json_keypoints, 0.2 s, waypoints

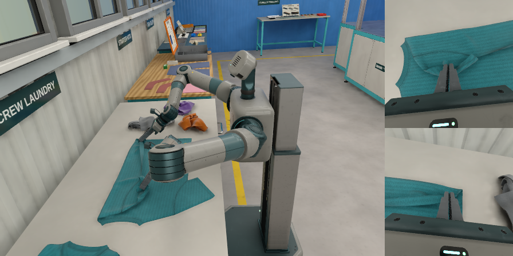R 656 -223 838, 76 1 -65, 1 -100 0, 4. L 546 230 847, 58 0 -81, 1 -100 0, 4. Base. Camera 219 1199 1632, 8 -89 -46, -100 -5 -6
{"right": {"points": [565.0, -223.3, 916.0, 656.3, -210.8, 838.3, 656.5, -234.5, 838.3]}, "left": {"points": [476.3, 230.0, 944.7, 546.6, 218.4, 847.3, 546.4, 242.5, 847.3]}, "base": [0.0, 0.0, 0.000]}

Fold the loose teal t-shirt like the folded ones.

{"right": {"points": [574.0, -225.1, 946.8, 664.8, -189.8, 868.6, 665.3, -258.9, 868.5]}, "left": {"points": [488.0, 229.4, 978.5, 556.6, 196.5, 879.9, 556.2, 263.1, 879.9]}, "base": [-0.4, 0.2, 0.000]}
